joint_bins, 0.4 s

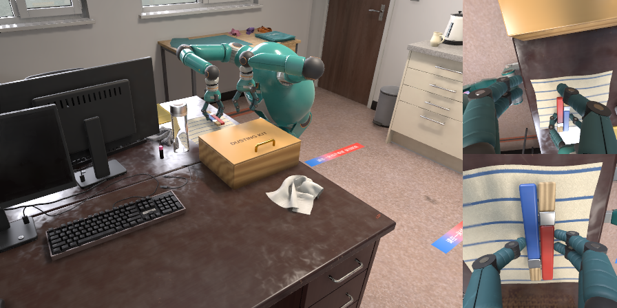R joints 125 37 -81 105 96 -84 -83, 428 38 43, 0 0 -100, -100 5 0, 42, tips 0 -30 145, 12 29 146, -12 29 146. L joints 145 95 -93 136 -66 86 57, 368 237 147, 1 -1 -100, 98 -21 1, 55, tips 0 36 146, 12 -36 147, -12 -36 147. Torso joints 324. Base. Camera 1302 1485 810, -49 -71 -51, -83 56 1

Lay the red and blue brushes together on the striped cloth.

128 115 121 117 125 134 127 56 128 128 128 128 128 128 128 128 128 136 123 111 132 122 117 160 81 128 124 128 128 132 128 128 132 128 130 128 128 128
